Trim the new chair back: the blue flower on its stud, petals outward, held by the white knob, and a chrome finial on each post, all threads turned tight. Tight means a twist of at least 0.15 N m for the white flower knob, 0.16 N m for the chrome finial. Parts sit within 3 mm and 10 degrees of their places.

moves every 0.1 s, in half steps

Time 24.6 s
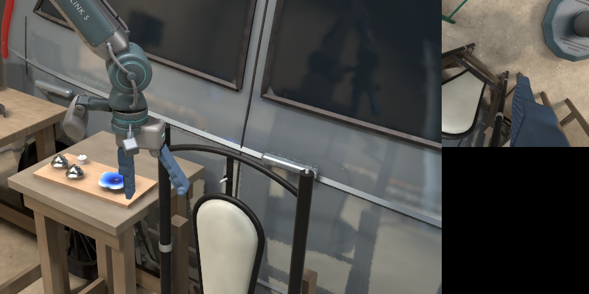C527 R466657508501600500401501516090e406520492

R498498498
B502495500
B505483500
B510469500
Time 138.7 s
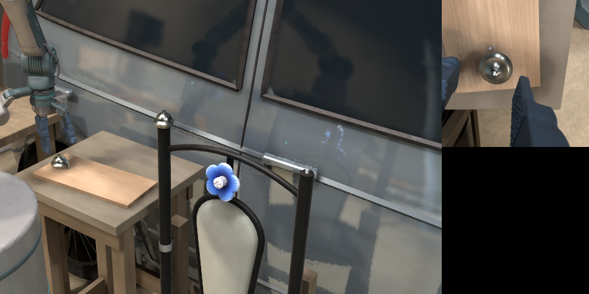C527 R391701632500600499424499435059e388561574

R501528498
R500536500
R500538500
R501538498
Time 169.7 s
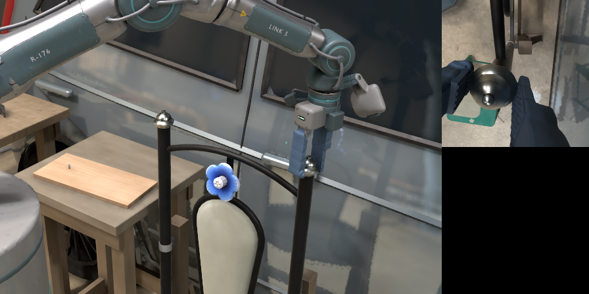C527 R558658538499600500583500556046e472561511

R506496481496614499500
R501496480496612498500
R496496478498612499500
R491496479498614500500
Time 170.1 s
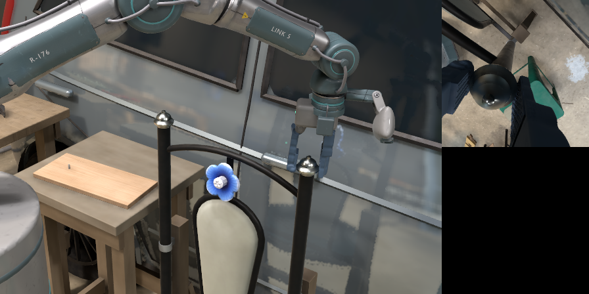C527 R558658534499600500597501474046e472561509

R487496480498614498500
R483496483497614499500
R481496486497606499500
R487496493497566500500
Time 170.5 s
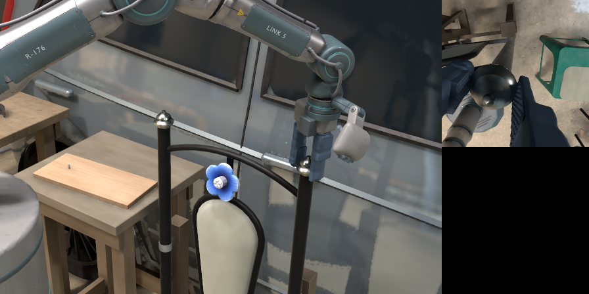C527 R556658530500600501549501413046e471557507

hold
hold
R497496501
R497496501498500499512
hold
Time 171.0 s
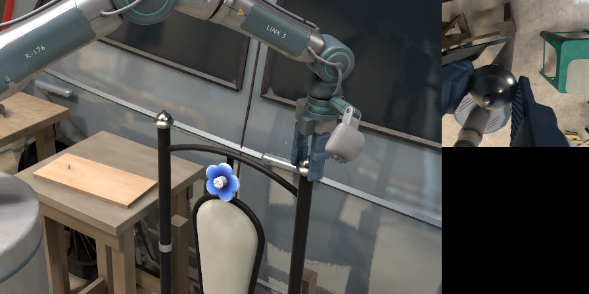C527 R555658530499600500546501411046e471557507

hold
hold
R497496501500496500500
R502496501500476500500
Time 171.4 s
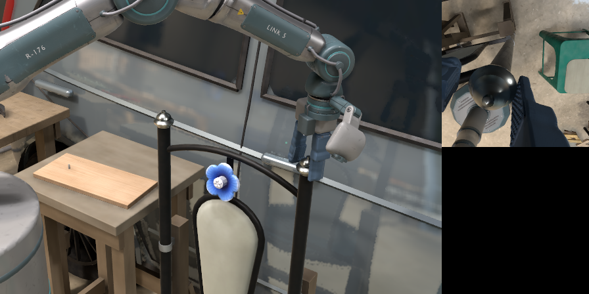C527 R556658530499600500547500412058e471557507

R508496502500452500500
R512498507502420501500
R515498514503396500500
R510498520501384499500
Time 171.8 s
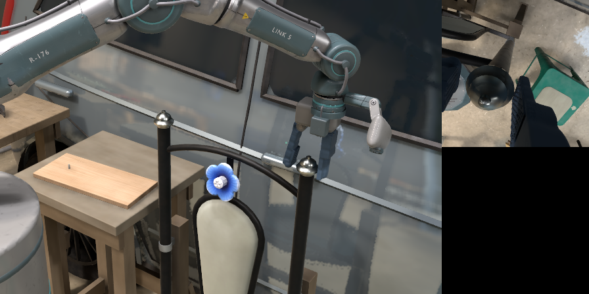C527 R559658532499600500587501450058e473561508

R505496525502382499500
R497496526502382501500
R492498525502382500500
R486496522502382500500
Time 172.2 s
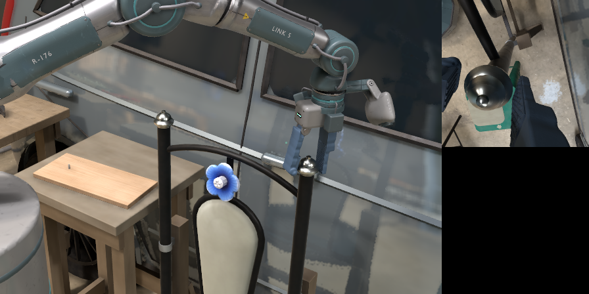C527 R559658539500600499588501547058e473563511

R481494520502384501500
R475498515502384501500
R474498510503382500500
R471496505503382501500
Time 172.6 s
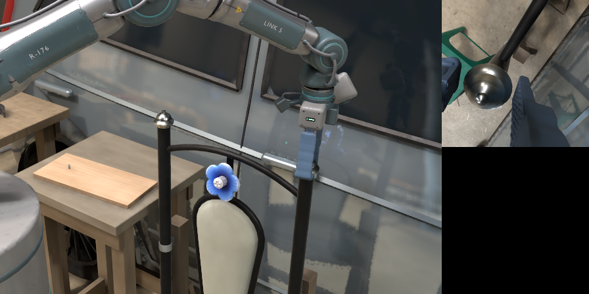C527 R555658542500600499530501595058e470560513

R470496499503384501500
R469496492502384502500
R471496488502382502500
R475496482501382503500
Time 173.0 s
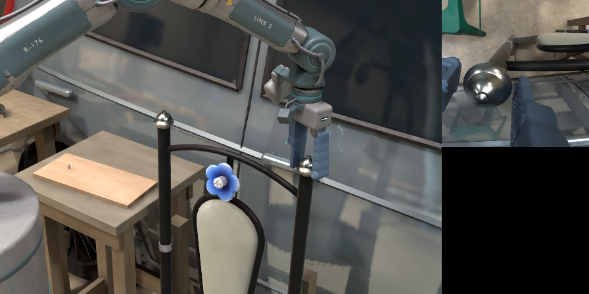C527 R548658541500600500435500576058e467554512

R481496478502382501500
R486496474501382501500
R490496471501384502500
R495498472501384502500
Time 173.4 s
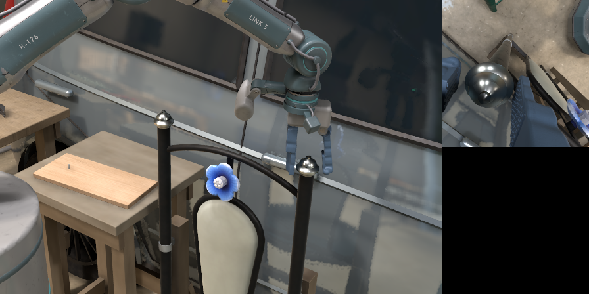C527 R546658535500600500400500498058e465550510

R501496472500382500500
R509496473500382500500
R513496477502388501500
R512498489502418501500
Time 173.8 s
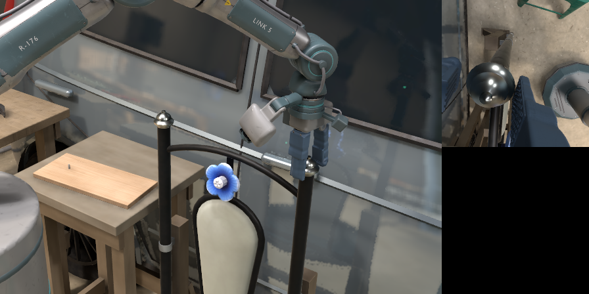C527 R548658531499600500435500424058e467550507

R508498497500454500460
R503498500499480498460
R500496500499494498460
R500496500500500500460
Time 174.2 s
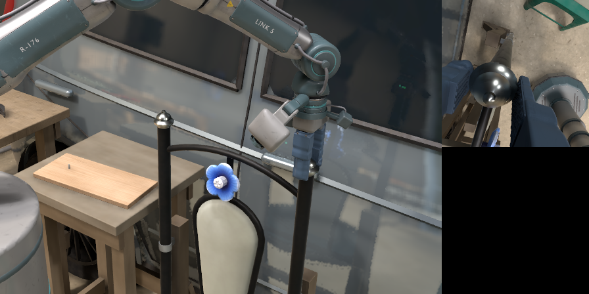C527 R549658531499600500447499415047e467552507

R500496500500502500490
R499496498500502500490
R499496498499502498490
hold
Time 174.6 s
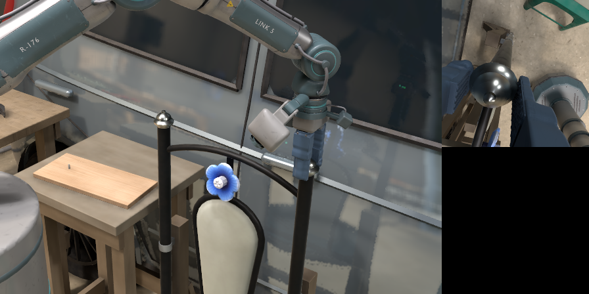C527 R549658531500600500447499415047e467552507

hold
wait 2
R492496505500548500500
R486496511500596500500
R486498517499612498500
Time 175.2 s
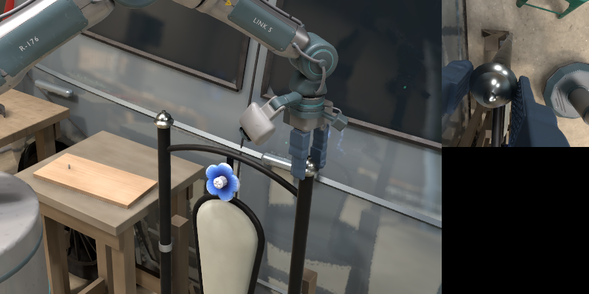C527 R548658532500600499421499438047e467551508

R490498520500612500500
R493498519500612500500
R498498520500612498500
R502498518500612498500
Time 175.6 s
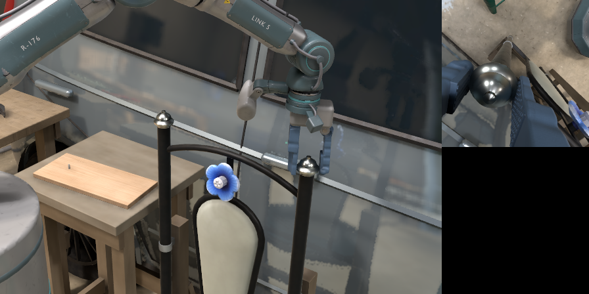C527 R547658537499600499402499519046e466552510

R506496517502610498500
R509496516501610497500
R512496514500612497500
R516496509500612497500
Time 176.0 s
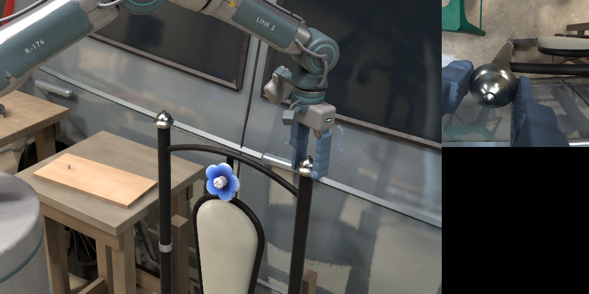C527 R550658540499600500449499586046e468555512

R516496505498612496500
R516496501497612497500
R516496498498612498500
R515496492498612498500
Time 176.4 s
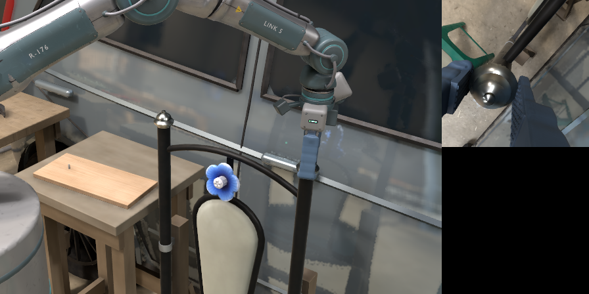C527 R555658541499600500530500595046e470559512

R513496489497612499500
R510496485497612499500
R508496482497612500500
R504496481496612499500
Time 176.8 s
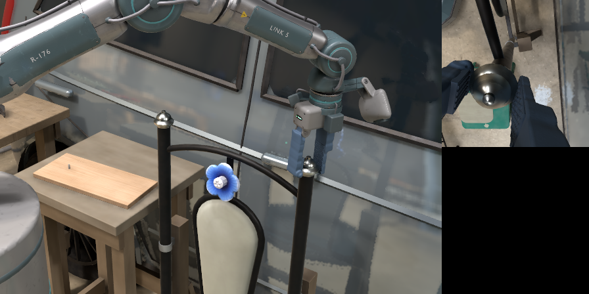C527 R558658537500600501592500540046e472561510

R500496480496612500500
R494496480498612500500
R490496480498606500490
R488496484498568500490
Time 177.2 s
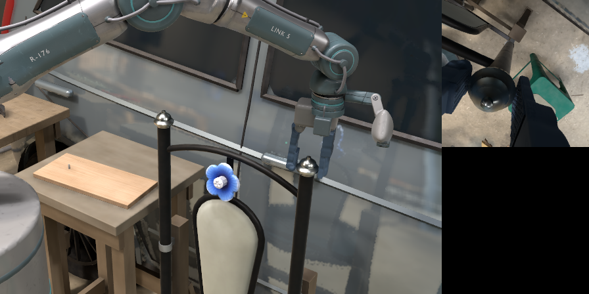C527 R558658534500600500592500461047e472560509

R492496492498526501490
R494496497499506503490
R495496498501502502490
hold
hold
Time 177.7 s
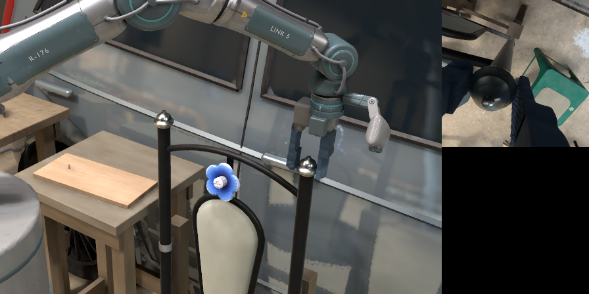C527 R558658533500600499588500452047e472560508

hold
hold
R495496498500502500515
hold
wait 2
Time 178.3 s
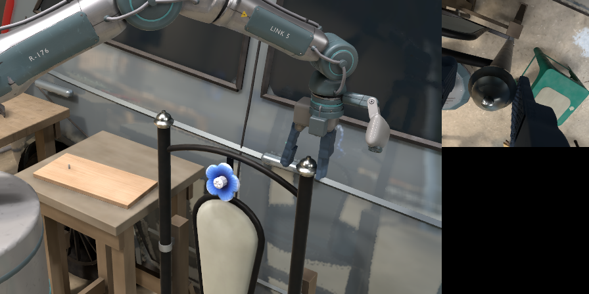C527 R558658533500600499587500451062e472560508

R496494498
R498490497
R500476496
R501458497
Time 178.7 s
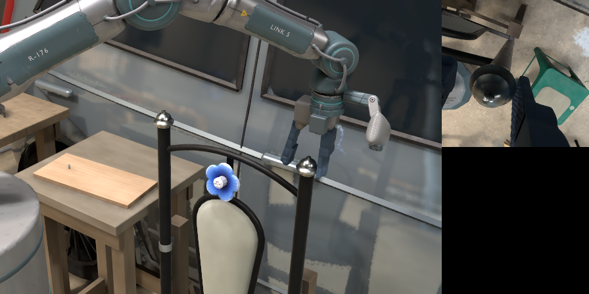C527 R558656533500600499587500451062e472559508

R501442497500500500515
R501428497
R498422497500500500529
R499424498
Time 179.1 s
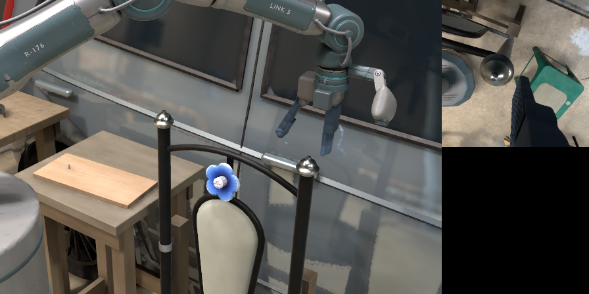C527 R559642532500600499587500451090e470555507

R499436498
R499450498
R498468497
hold
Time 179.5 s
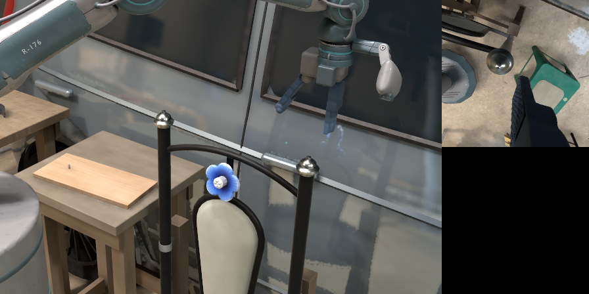C527 R559632532500600499587500451090e468553507

hold
hold
R497496499
hold
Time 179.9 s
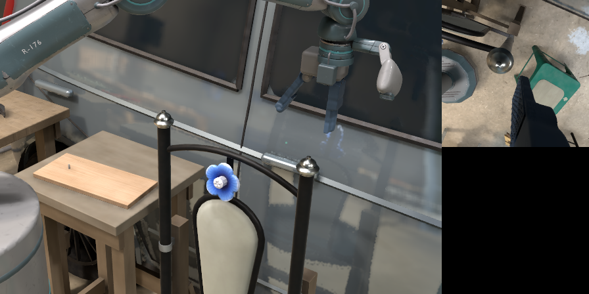C527 R559631532500600499587500451090e468553507

hold
hold
hold
hold
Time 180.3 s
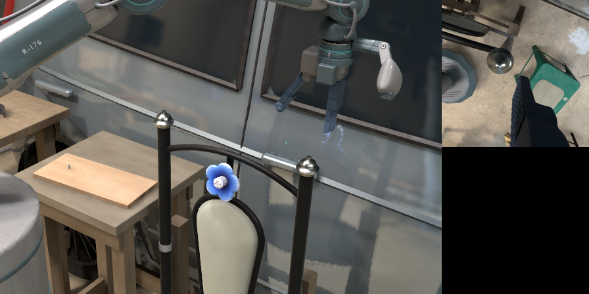C527 R559631532500600499587500451090e468553507

done
